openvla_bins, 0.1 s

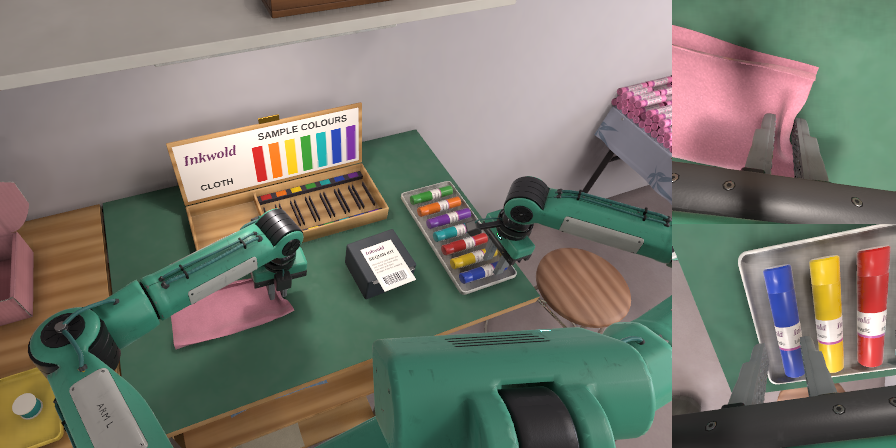R 356 87 1046, -3 63 77, -36 -73 58, 30. L -129 150 1025, -11 64 76, 93 -21 31, 17. Camera 913, 4 -62 -78

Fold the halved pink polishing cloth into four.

128 128 128 128 128 128 70 127 128 127 128 128 128 22
